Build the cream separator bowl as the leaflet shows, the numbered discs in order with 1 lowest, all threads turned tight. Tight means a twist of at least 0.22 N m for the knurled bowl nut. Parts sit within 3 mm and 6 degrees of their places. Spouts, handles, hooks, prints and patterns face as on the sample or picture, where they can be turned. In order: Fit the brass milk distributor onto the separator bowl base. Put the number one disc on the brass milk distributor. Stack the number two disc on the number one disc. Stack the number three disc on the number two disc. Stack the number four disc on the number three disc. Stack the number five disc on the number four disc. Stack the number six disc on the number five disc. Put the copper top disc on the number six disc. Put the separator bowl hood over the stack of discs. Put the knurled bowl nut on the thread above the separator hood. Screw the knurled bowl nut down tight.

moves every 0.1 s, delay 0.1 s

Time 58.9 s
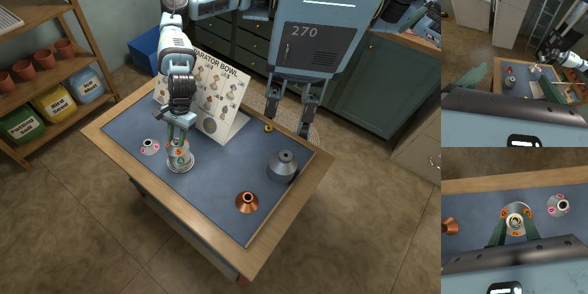C556 R459692382481593468414500551035e460625475 L618600389423539450441487580110e712635426

R500518501
R500517500
R500519500
R500516500
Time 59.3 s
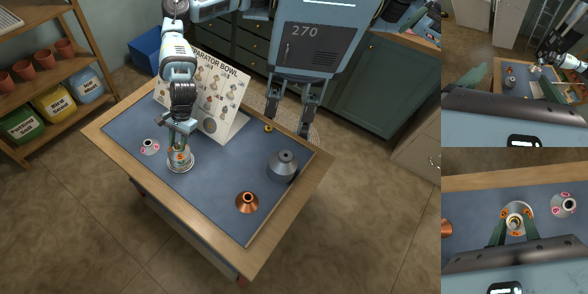C556 R459699382481593468414500551035e460628474 L618600389423539450441487580110e712635426

R500510500
R500504500
hold
hold
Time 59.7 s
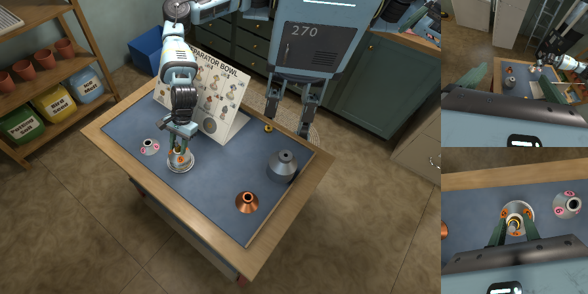C556 R459703382481593468414500551035e461630473 L618600389423539450441487580110e712635426

R500502500500500500520
hold
R500501500
hold
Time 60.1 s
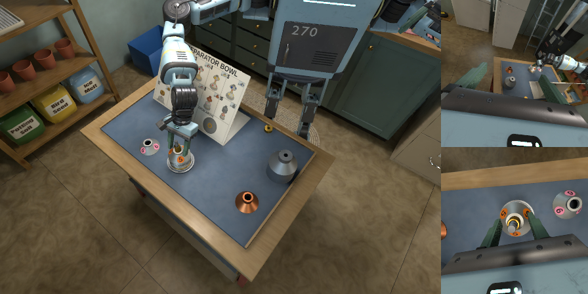C556 R459704382481593468414500551055e461630473 L618600388423539450441487580110e712635426

R500498501
R502492503
R503483507
R503476514499501500500
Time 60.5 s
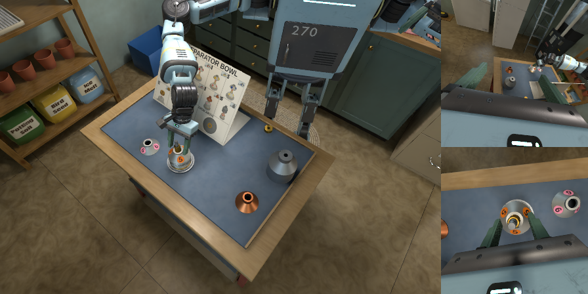C556 R460701383481593468414500551055e460630474 L618600389423539450441487580110e712635426

R501474522499504501500
R493483533498508503500
R483495538496511504500
R470509529495513505500
